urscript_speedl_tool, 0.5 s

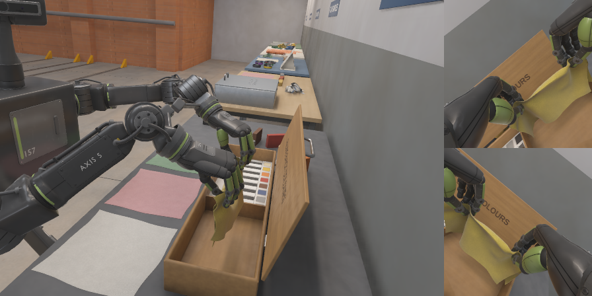R 28 335 537, 26 96 8, 97 -26 1, 0, tips 16 43 123, 22 55 126, 5 54 124, -13 50 122, -28 52 109. L 64 336 688, 22 95 -20, -86 29 43, 0, tips 16 -45 122, 22 -58 126, 4 -55 124, -12 -52 122, -28 -54 109. Base. Camera 1357, 3 39 92, 100 -7 0

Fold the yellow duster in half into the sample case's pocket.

speedl(in_tool([-0.030, 0.081, 0.073, -0.14, 0.01, -0.02]), a=5) # right
rq_move(255) # right
set_thumb([0.000, 0.000, 0.000]) # right
set_index([0.000, 0.000, 0.000]) # right
set_middle([0.000, 0.000, 0.000]) # right
set_ring([0.000, 0.000, 0.000]) # right
set_little([0.000, 0.000, 0.000]) # right
speedl(in_tool([-0.033, -0.080, 0.075, 0.14, 0.00, 0.02]), a=5) # left
rq_move(254) # left
set_thumb([0.000, 0.000, 0.000]) # left
set_index([0.000, 0.000, 0.000]) # left
set_middle([0.000, 0.000, 0.000]) # left
set_ring([0.000, 0.000, 0.000]) # left
set_little([0.000, 0.000, 0.000]) # left
set_base([0.000, 0.000, 0.000])
